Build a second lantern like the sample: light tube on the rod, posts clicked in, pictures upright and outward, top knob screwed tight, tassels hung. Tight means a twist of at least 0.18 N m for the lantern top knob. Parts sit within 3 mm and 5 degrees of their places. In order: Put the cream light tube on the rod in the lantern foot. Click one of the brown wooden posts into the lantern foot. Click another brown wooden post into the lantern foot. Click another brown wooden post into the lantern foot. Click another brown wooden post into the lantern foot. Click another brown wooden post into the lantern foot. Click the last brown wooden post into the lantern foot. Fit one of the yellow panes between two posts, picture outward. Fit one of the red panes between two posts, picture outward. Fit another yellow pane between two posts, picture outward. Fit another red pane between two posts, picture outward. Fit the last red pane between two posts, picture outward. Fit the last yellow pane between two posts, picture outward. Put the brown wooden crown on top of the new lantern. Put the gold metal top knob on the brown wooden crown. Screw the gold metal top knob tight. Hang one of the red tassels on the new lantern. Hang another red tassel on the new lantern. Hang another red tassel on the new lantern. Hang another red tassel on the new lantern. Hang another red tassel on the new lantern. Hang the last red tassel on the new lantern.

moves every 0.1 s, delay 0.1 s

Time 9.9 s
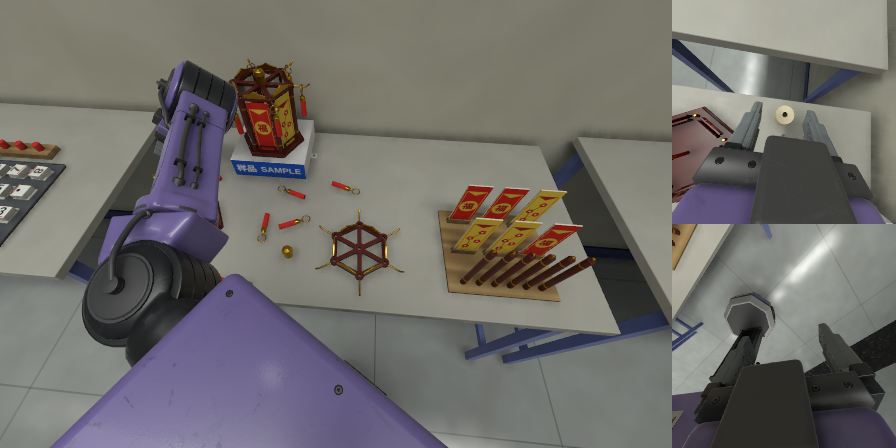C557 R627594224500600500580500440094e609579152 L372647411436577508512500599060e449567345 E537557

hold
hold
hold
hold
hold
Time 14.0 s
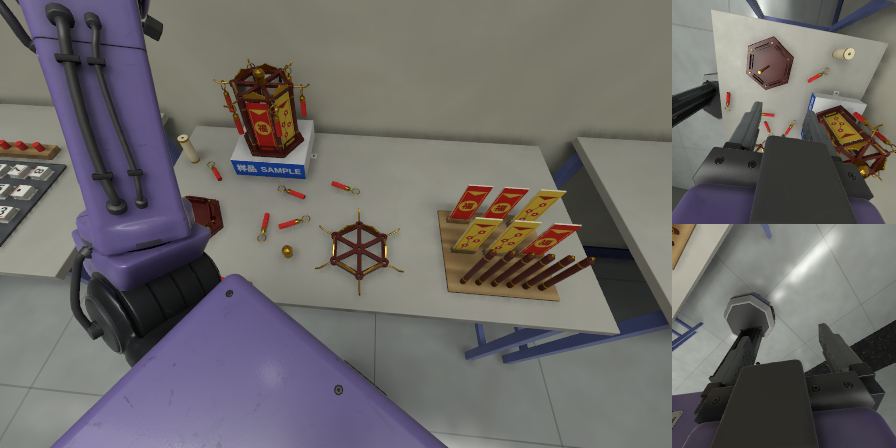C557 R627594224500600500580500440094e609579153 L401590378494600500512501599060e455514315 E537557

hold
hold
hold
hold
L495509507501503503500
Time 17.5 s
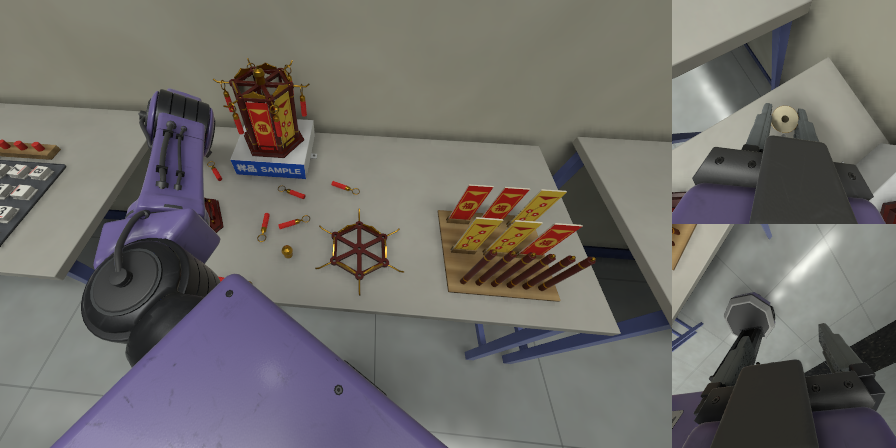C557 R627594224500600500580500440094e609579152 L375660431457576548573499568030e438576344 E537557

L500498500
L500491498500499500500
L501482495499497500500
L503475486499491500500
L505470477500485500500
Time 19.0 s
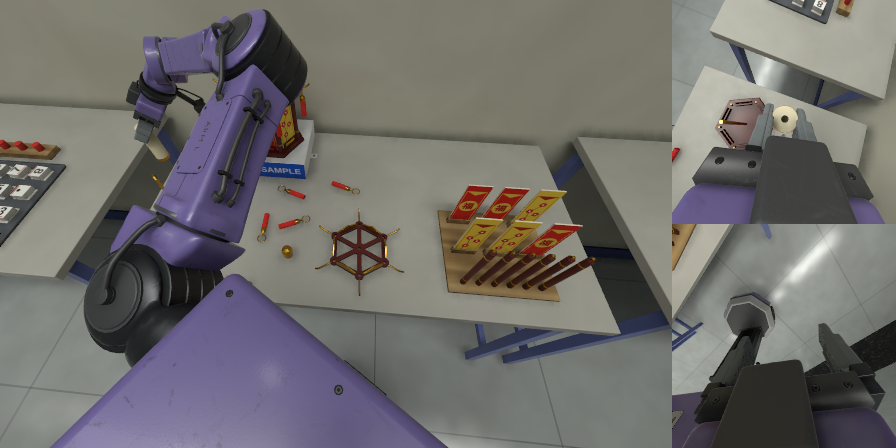C557 R627594224500600500580500440094e609579152 L383614384437577491485499599030e478549337 E537557

L513462447499470500500
L511470456499475500500
L508485470499483500500
L505497482499490500500
L502503492499495500500
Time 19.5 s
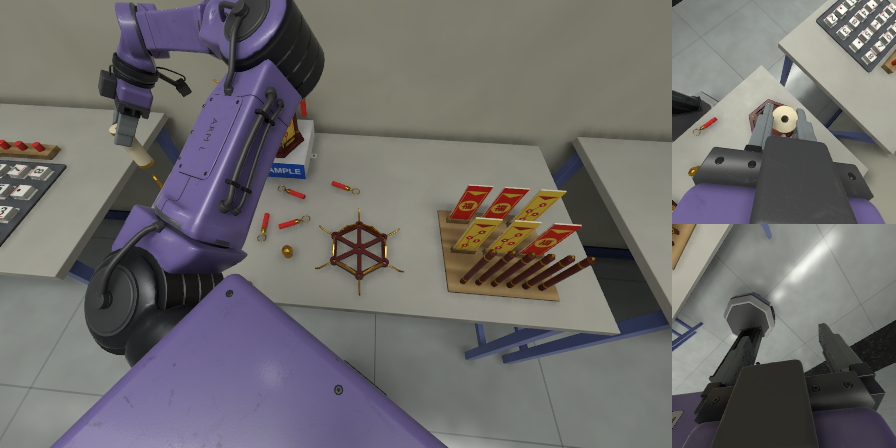C557 R627594224500600500580500440094e609579153 L389601364446577467447500585030e484542332 E537557

L501502497
hold
hold
L501506499500500501500
L501512499
L501515500500500501500
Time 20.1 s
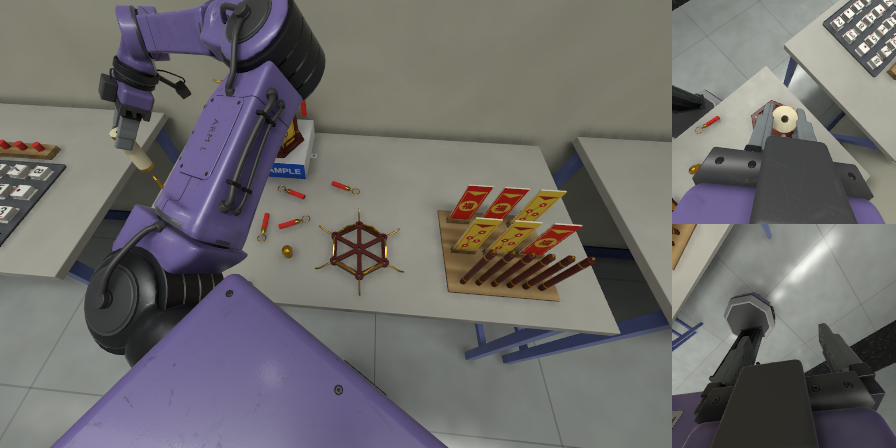C557 R627594224500600500580500440094e609579152 L389602363446577465446500584030e484543332 E537557

L501513500
L501510500
L500508499
L500506500
L500506500
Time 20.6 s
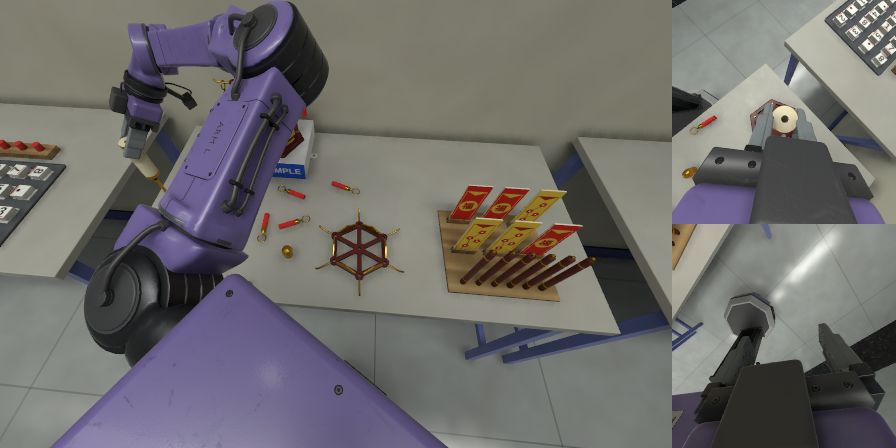C557 R627594224500600500580500440094e609579152 L390608362446576465446500584030e485545333 E537557

L500504500
hold
hold
hold
L500505500e502507502
L500511500e502509503
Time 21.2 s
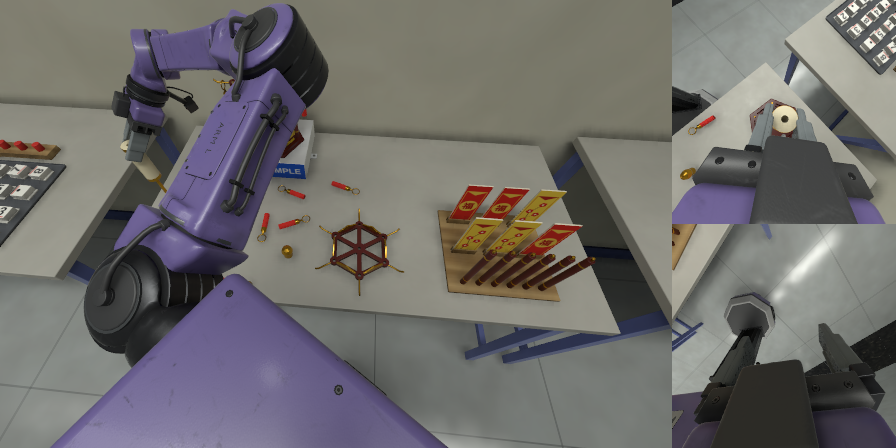C557 R627594224500600500580500440094e609579152 L389609362446576465446500584030e484546333 E537557

L500517500
L500521500
L500530500
L500539500
L500545500
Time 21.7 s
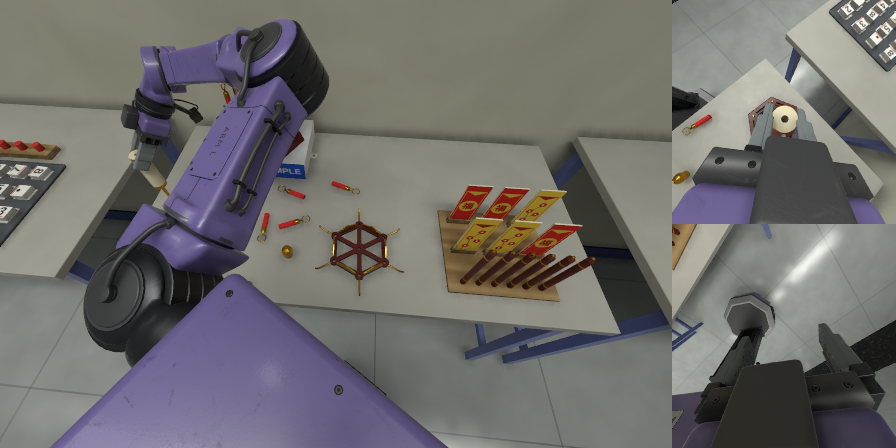C557 R627594224500600500580500440094e609579152 L389618362446576465445500584030e484551335 E537557

L500547501
L500548501
L501548500
L501548500
L500545500
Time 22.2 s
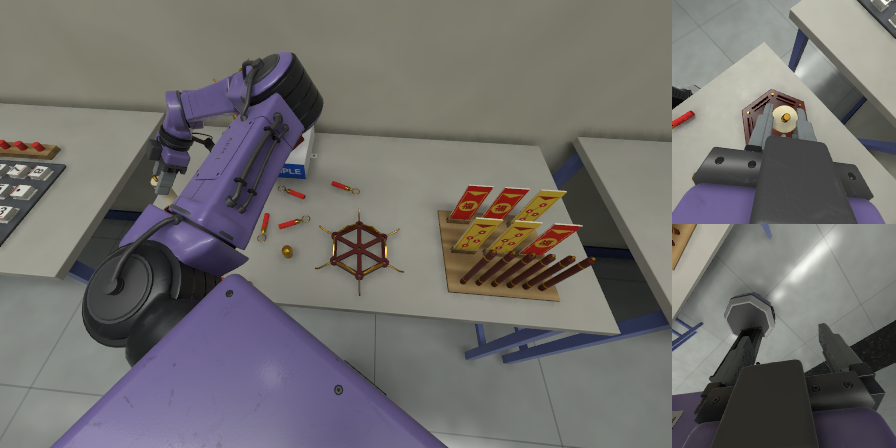C557 R627594224500600500580500440094e609579152 L389640362445576465445500584030e482562339 E537557

L500538500e496526504
L500528500
L500516500
hold
hold
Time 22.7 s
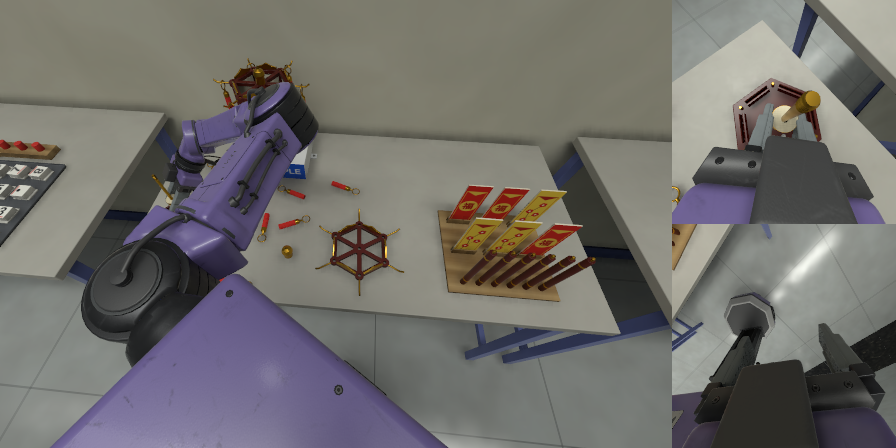C557 R627594224500600500580500440094e609579152 L389657362445576465446500584030e480573341 E537557

hold
hold
L500500500500500500526
hold
L500500500
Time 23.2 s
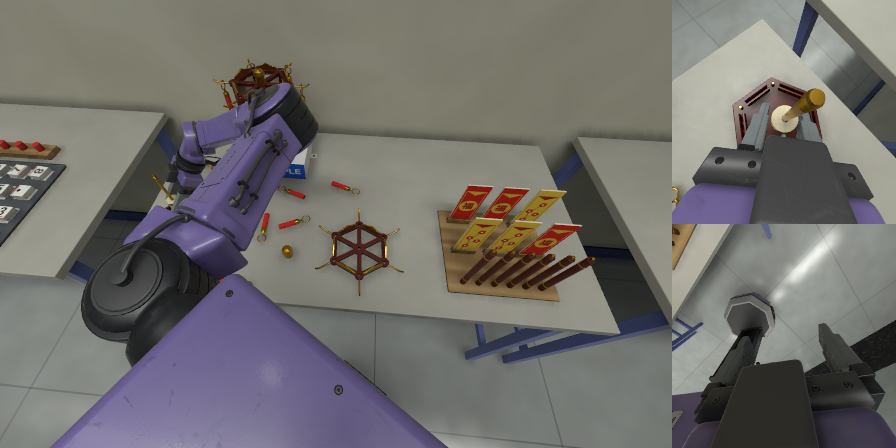C557 R627594224500600500580500440094e609579152 L389657363445576465446499584055e480573341 E537557

hold
L501498501
L507491504
L513481508
L519472512
L521464513
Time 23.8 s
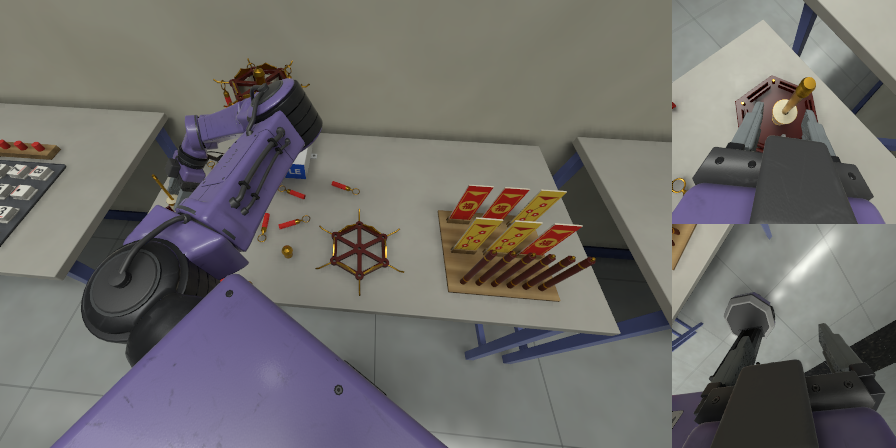C557 R627594224500600500580500440094e609579152 L393652364445576465446499584056e482571340 E537557

L515455509
L508447505
L502439502
L500433500e506467488
L500429499e506468486
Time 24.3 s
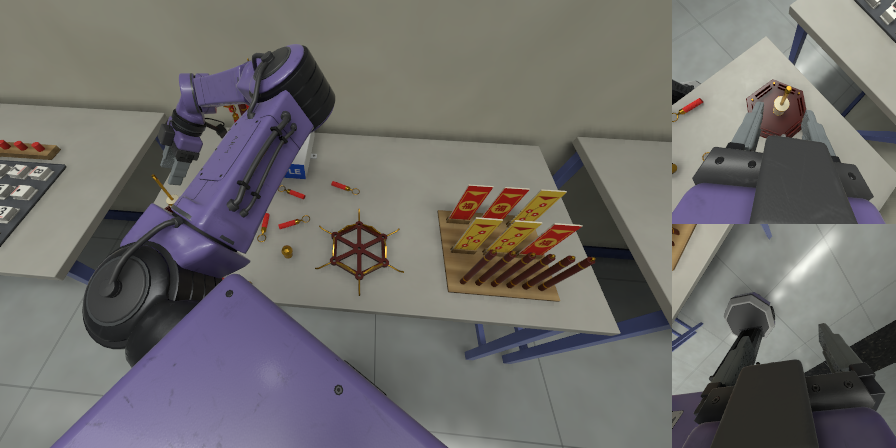C557 R627594224500600500580500440094e609579152 L398629368445576466446499584056e486557336 E537557

L500429499
L500432500
L499437500
L499450500
L499464500
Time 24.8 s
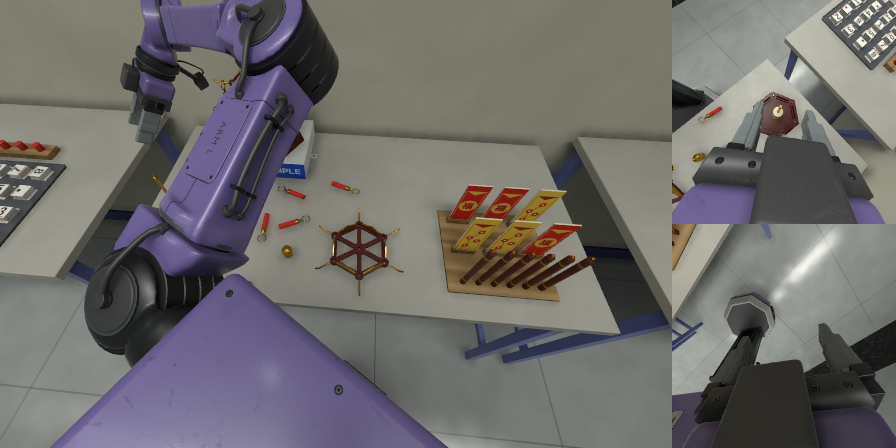C557 R627594224500600500580500440094e609579152 L398597368445576466446499584056e487542330 E537557

L499481500
L500492500
hold
hold
hold
L500501500499500500500
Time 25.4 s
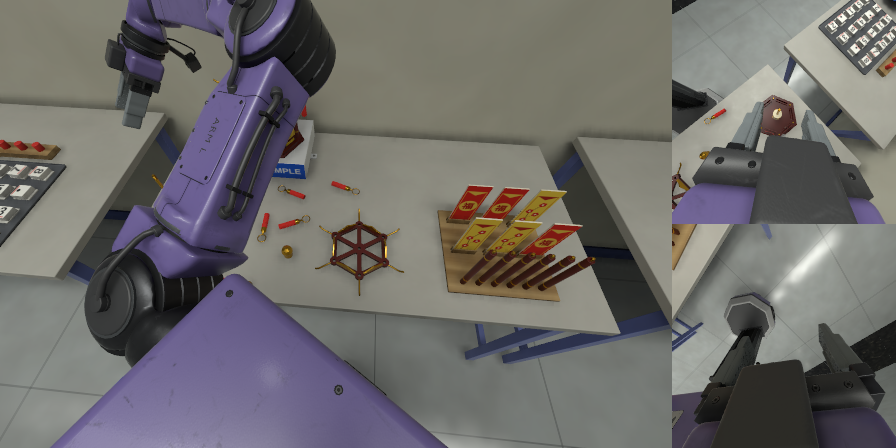C557 R627594224500600500580500440094e609579152 L398590368445576465446499584056e487538328 E537557

L501502498497502499500
L504505494493505496500
L508507490487508493500
L512509485481512490500e498491495
L516510481475517488500e497487493
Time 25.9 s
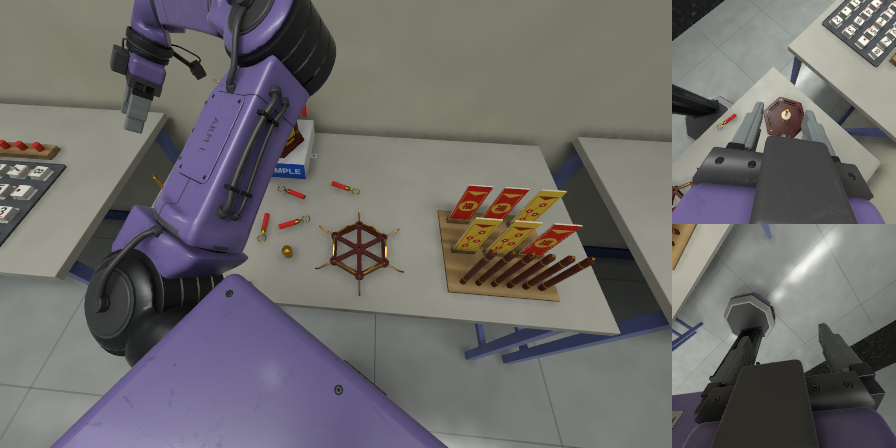C557 R627594224500600500580500440094e609579152 L400592364447574459455517588056e487537327 E537557

L520510478470522484500e496484490
L523508477465526481500e495483489
L525505477461531479500e493480487
L527502479457535477500e492478486
L527498482453539476500e490478485
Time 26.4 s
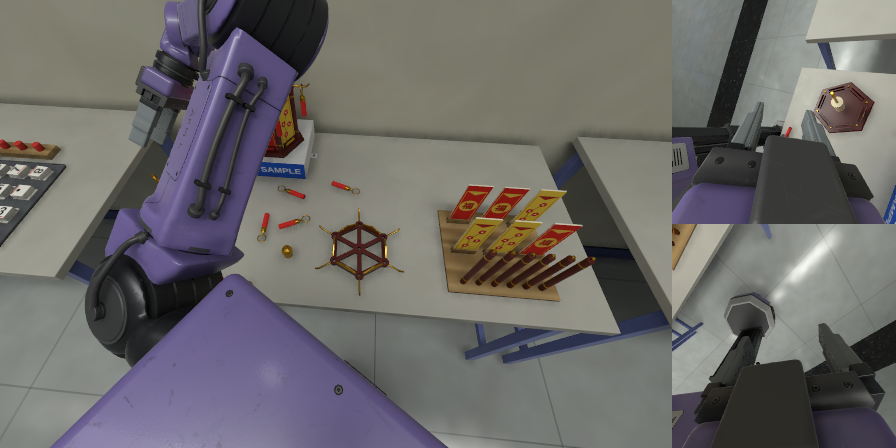C557 R627594224500600500580500440094e609579152 L410595355447563444499566575056e485531323 E537557

L527495486449542476500e487479486
L527494493447544477500e484481488
L527496501446545479500e480483491
L529499510447546480500e475486496
L533503518449547482500e470489500
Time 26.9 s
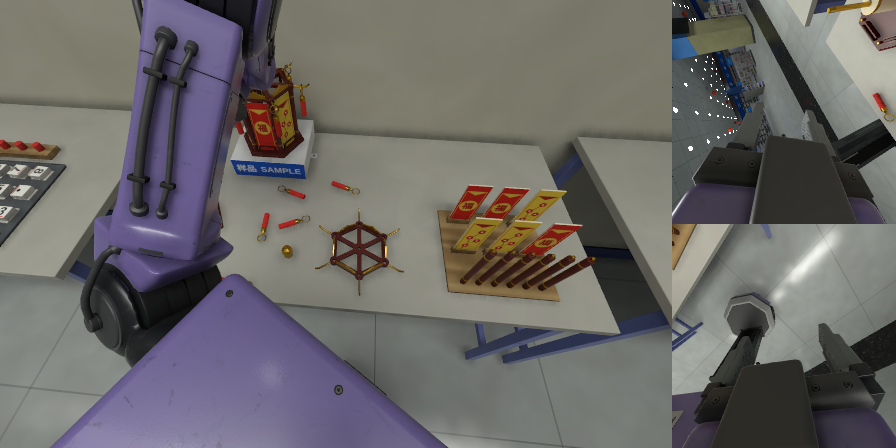C557 R627594224500600500580500440094e609579152 L424594352422536449554579471056e476520316 E537557

L539506525453548484500e467493504
L549507530459548485500e467497507
L561507532466547486500e471500508
L575505529475545485500e477502508
L588505522482541483500e486504507
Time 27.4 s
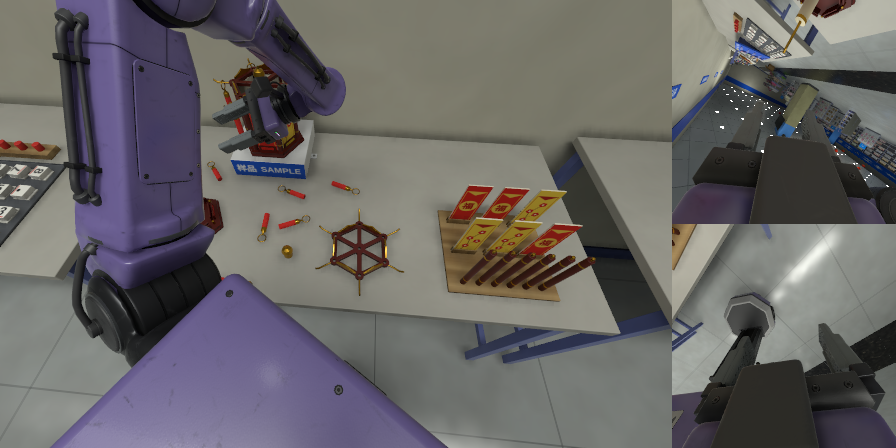C557 R627594224500600500580500440094e609579152 L446596364407536491520530407056e465518318 E537557

L598505511487536480500e496505506
L606508497490530477500e506507506
L610509482490525474500e513507506
L611510469489521473500e517508506
L607508458487519472500e519509506
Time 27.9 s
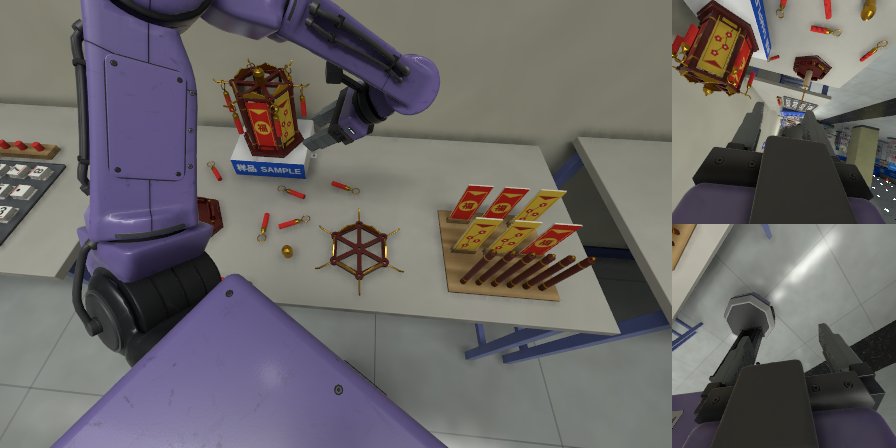C557 R627594224500600500580500440094e609579152 L493598364431567527475512404056e464520321 E537557

L601505449485517473500e519509505
L593500443484515474500e518509504
L583495440483514476500e517510504
L573491440483512478500e514509504
L562488443484511480500e513509504
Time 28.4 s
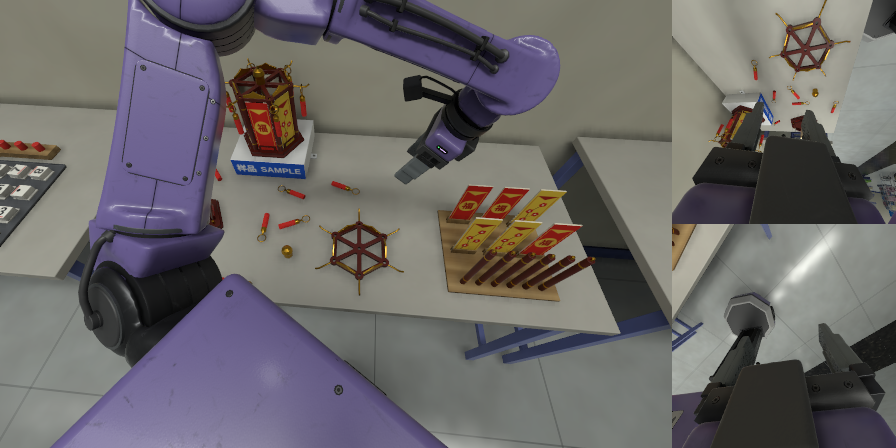C557 R627594224500600500580500440094e609579152 L538598340470593522452505412056e473524322 E537557

L552486447485509483500e511508503
L542486454487507485500e509507503
L532487462488506488500e507506502
L524489470490504491500e505505502
L516493479493502494500
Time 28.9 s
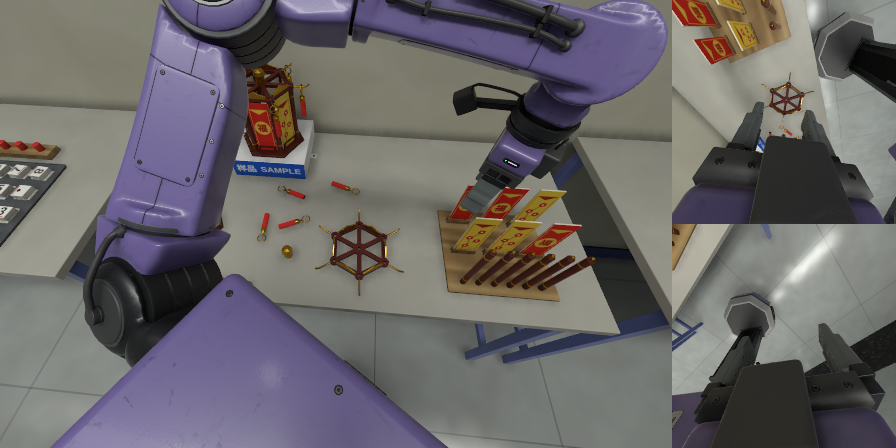C557 R627594224500600500580500440094e609579152 L559591319496600505441501419056e478527323 E537557

L509496488496501496500
hold
hold
hold
L505510500500499500480
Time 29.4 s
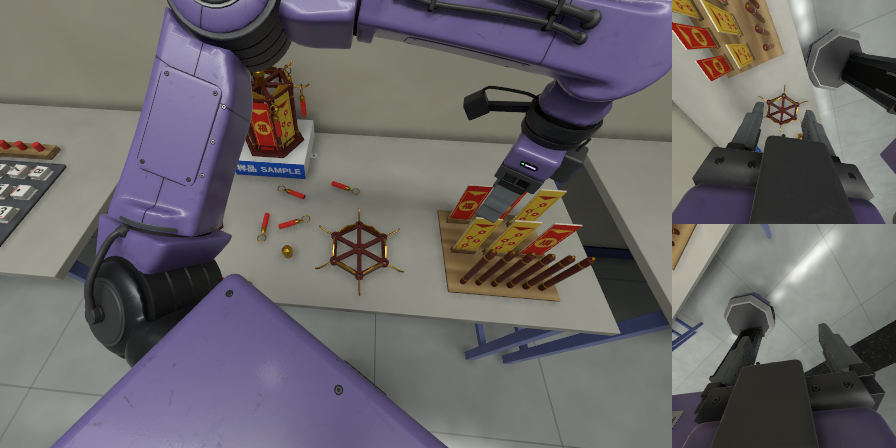C557 R627594224500600500580500440094e609579152 L562589315500600500439500420056e479528323 E537557

L511522501
L519537502
L525548502499499500500e529525504
L530556503499498500500e534531503
L531560503e536534500
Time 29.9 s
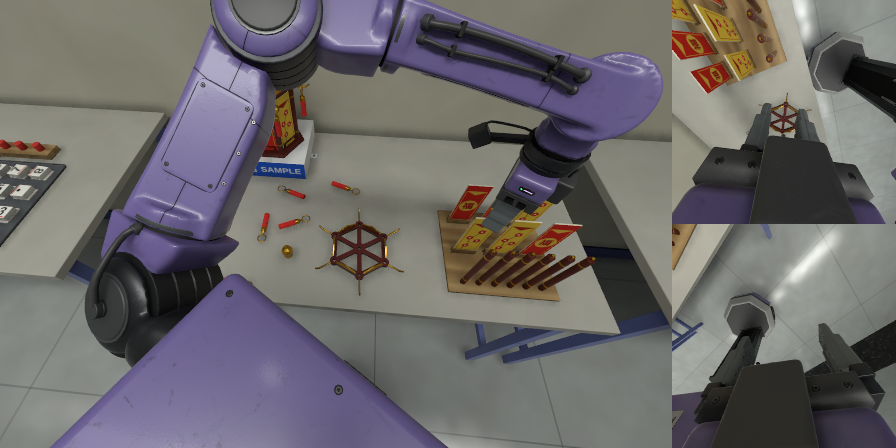C557 R627594224500600500580500440094e609579152 L570604315500600500441499420036e486533324 E537557

L530558502500498500500e535535497
L527553502e531535495
L522542501
L516531501500499499500
L509517501
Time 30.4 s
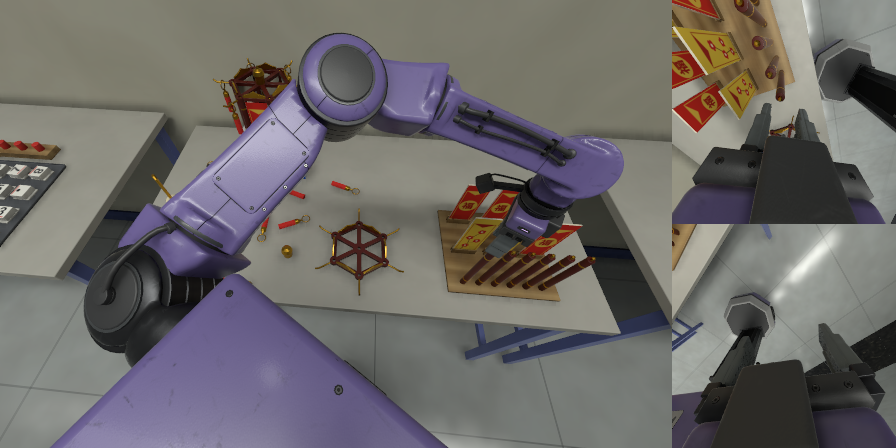C557 R627594224500600500580500440094e609579152 L582628316499600499442499418036e501549323 E537557

hold
hold
hold
hold
L501510501501500500500
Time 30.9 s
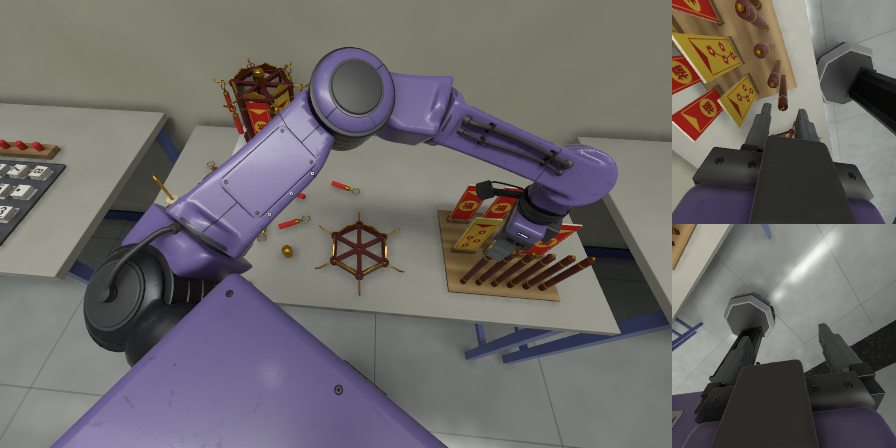C557 R627594224500600500580500440094e609579152 L584631316500600499443499418036e504552322 E537557

L501520501
L501530500501500499500
L501532500
L500529500e504516502
L500524500e503515502
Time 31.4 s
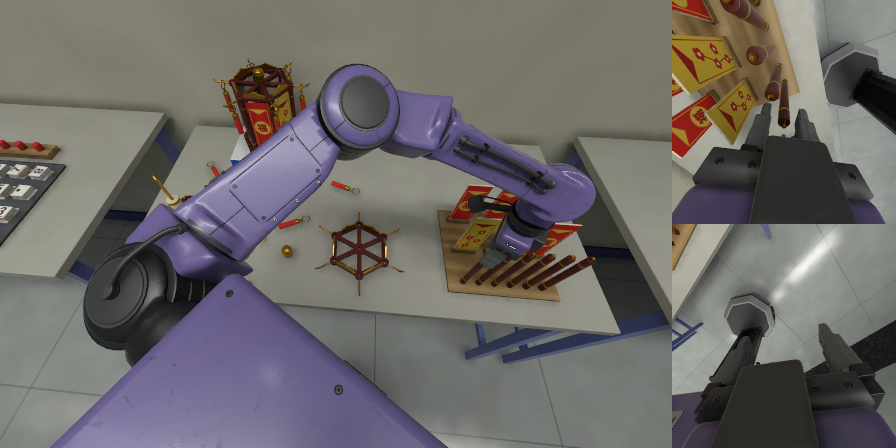C557 R627594224500600500580500440094e609579152 L584641317500600500443500418036e506556322 E537557

L500514499
L500506500500500500464
hold
hold
hold
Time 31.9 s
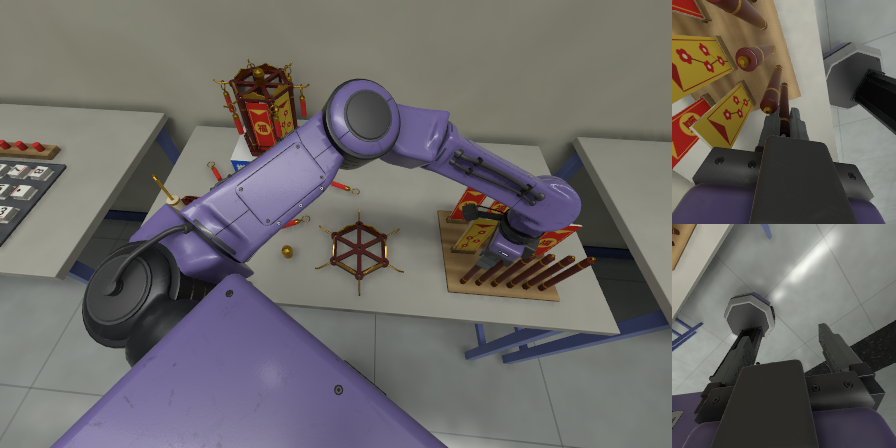C557 R627594224500600500580500440094e609579152 L584647317500600500443500418015e507560322 E537557

L500498500
L499489500
L497481501
L490480504
L481486508
L467491514
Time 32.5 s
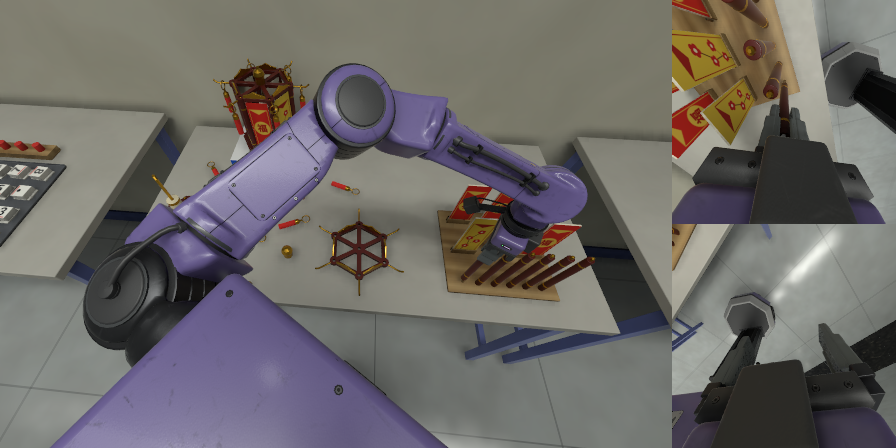C557 R627594224500600500580500440094e609579152 L582641317500600500443501418015e504556323 E537557

L454493519e460482524
L443492524e449483528
L436492527
L432492528500501501500
L431492528e435488518
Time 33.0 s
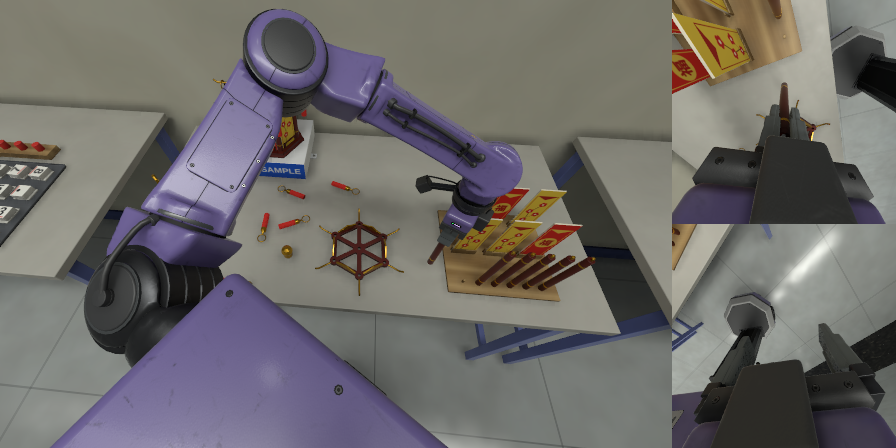C557 R627594224500600500580500440094e609579152 L559637327501600500443501418015e485548333 E537557

L431493527e433494514
L431495528e431498509
L431496528e430502504
L431497528e429508499
L431498528e429514494
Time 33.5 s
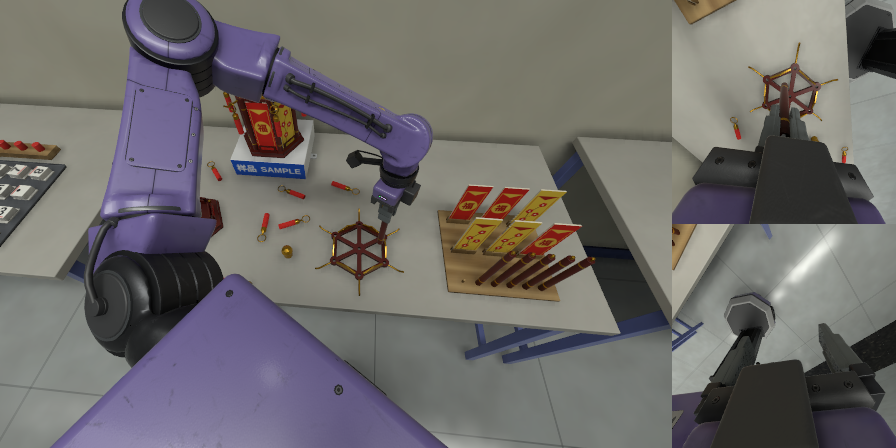C557 R627594224500600500580500440094e609579152 L527634340501600500442501418015e453545339 E537557

L431499528e429520488
L431499528e431527483
L431500527e431535477
L431500527500501501500e436546472
L430500527
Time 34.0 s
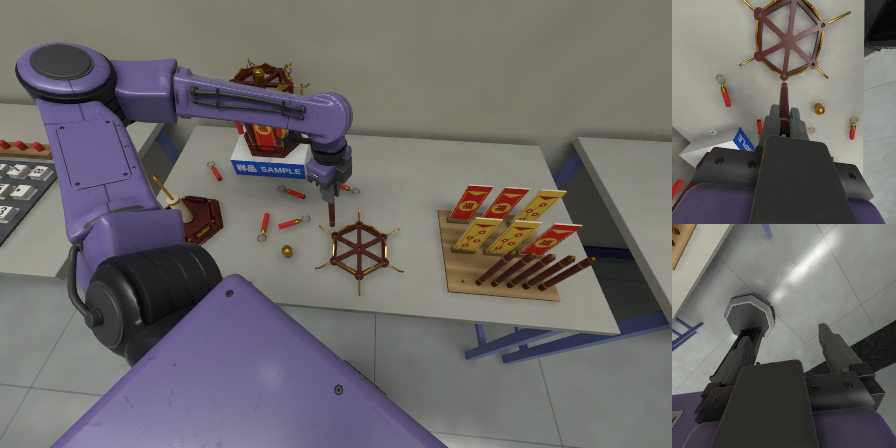C557 R627594224500600500580500440094e609579152 L495633353501600500442501418015e419555333 E537557

L430500526
L431501526e465572461
L430501525e478562462
L428501524e485547464
L427500522500500502500e490537468
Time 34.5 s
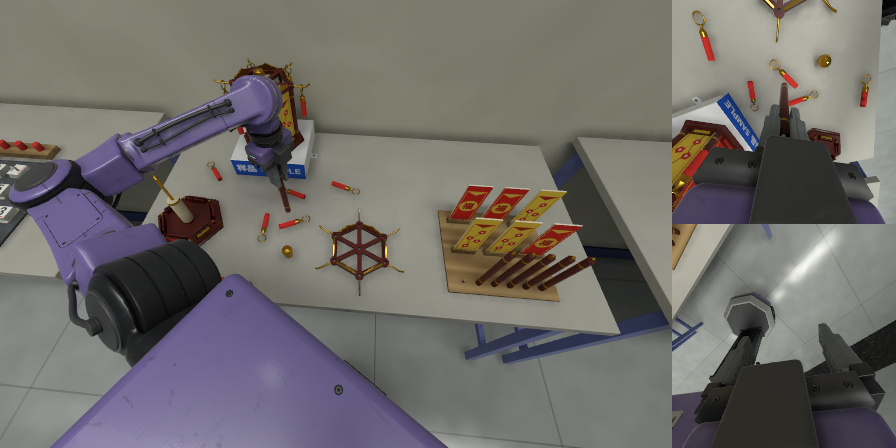C557 R627594224500600500580500440094e609579152 L463633365502600500441501419015e397587315 E537557

L427500520e493528472
L426499518500501502500e495522476
L425499515e497518479
L425498511e498514482
L425498507e495505483
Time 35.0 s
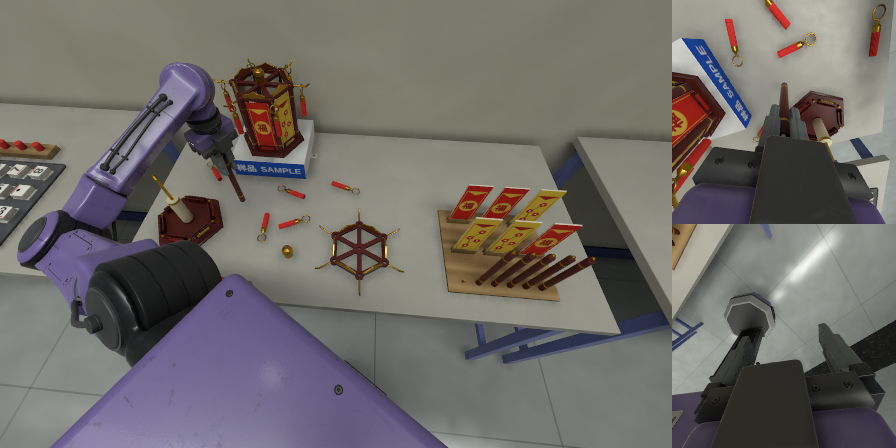C557 R627594224500600500580500440094e609579152 L429633374501600500441501420015e394601302 E537557

L424498504
L424498502e493496487
L424499500
L425500496e495495493
L429501490499501501500e496497492
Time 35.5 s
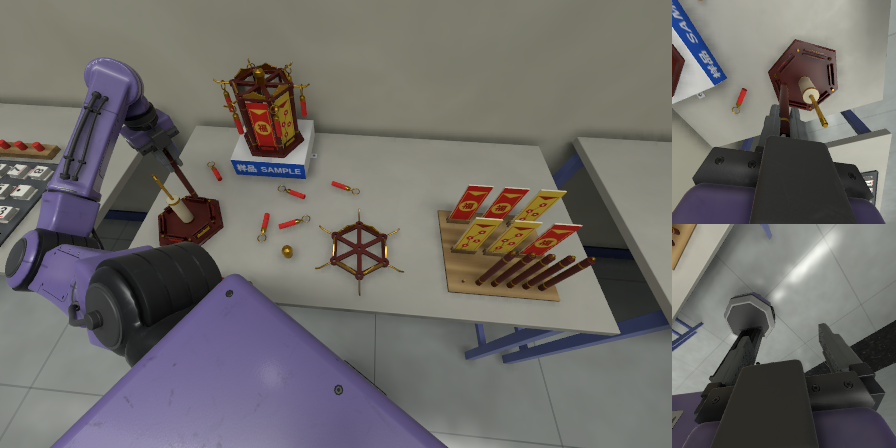C557 R627594224500600500580500440094e609579152 L395632375501600500441501420015e392602295 E537557

L435502484e496498490
L452504480e495499485
L469506478
L485512484
L494517493500500501500
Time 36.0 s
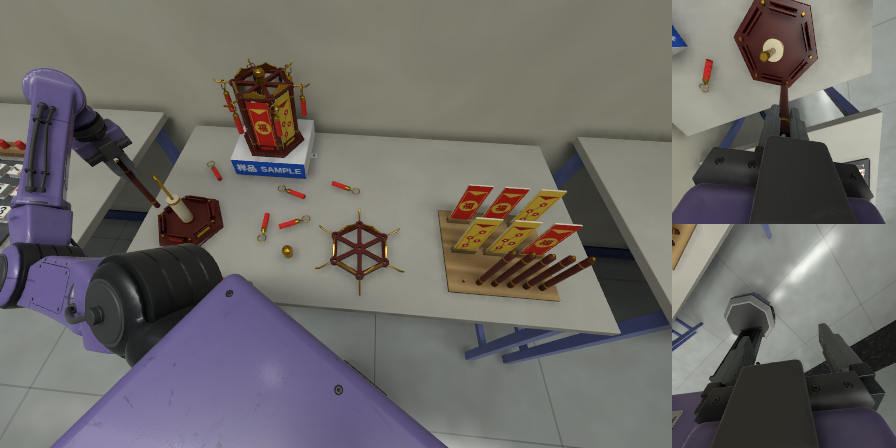C557 R627594224500600500580500440094e609579152 L372634367500600500440500420015e390602290 E537557

L499515499
hold
L500502500
hold
hold
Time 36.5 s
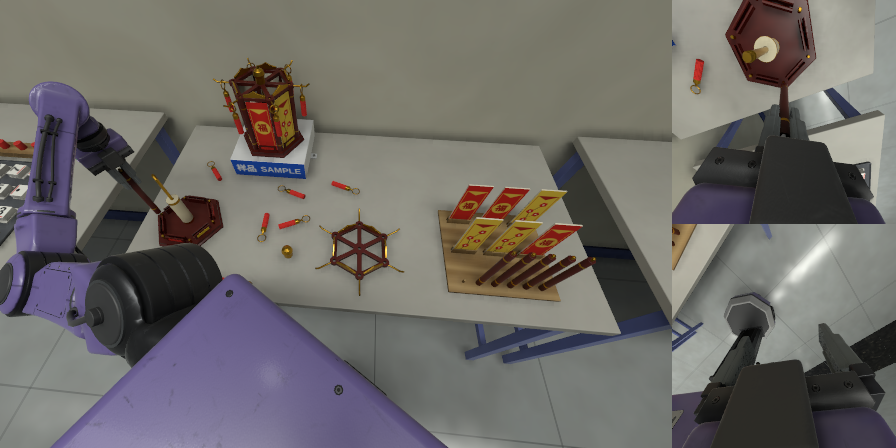C557 R627594224500600500580500440094e609579152 L371638366500600500440499420015e390604287 E537557

hold
L501503501
L501507501
L501509500501500499500
L501509500
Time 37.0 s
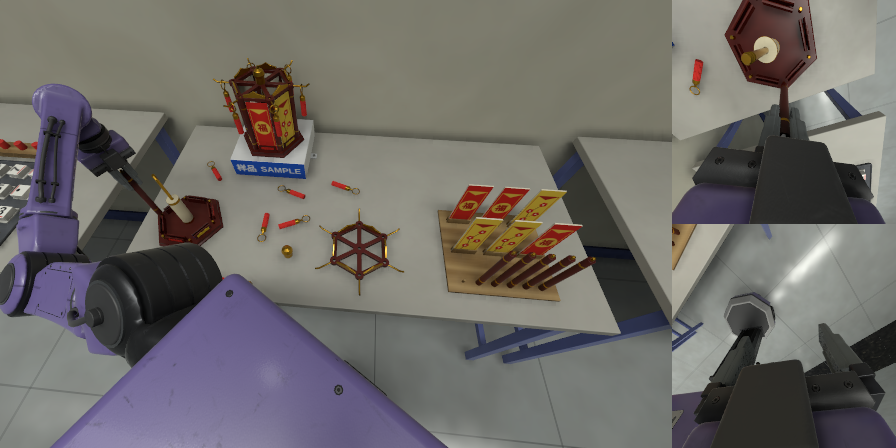C557 R627594224500600500580500440094e609579152 L371640366500600500440499420015e391605288 E537557

L500510500
L500512500
L500514500e505508500
L500513500e505508500
L500511499
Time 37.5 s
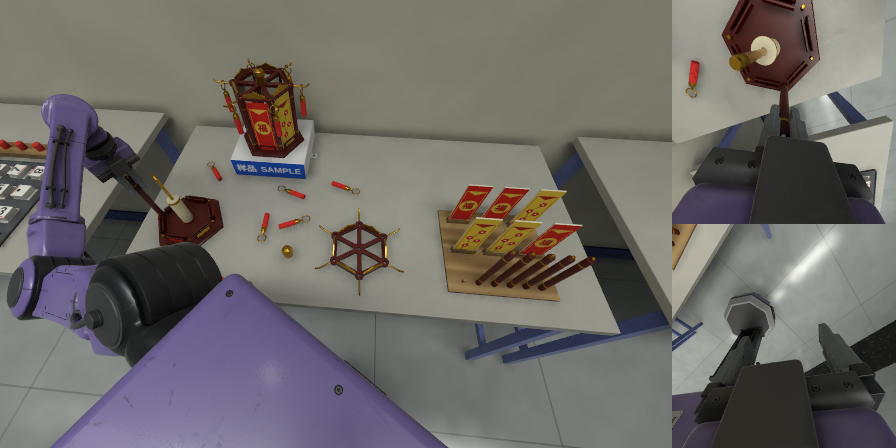C557 R627594224500600500580500440094e609579153 L371644367500600501440500420015e392608287 E537557

hold
L499505501
L498499501
L499497501
hold
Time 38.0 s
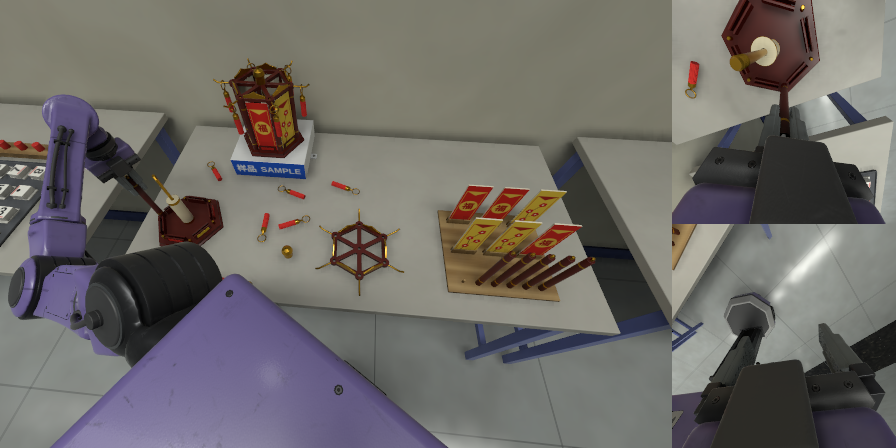C557 R627594224500600500580500440094e609579152 L371645366501600500440500420015e392608287 E537557

hold
L500496500
hold
L500497500
L500498500
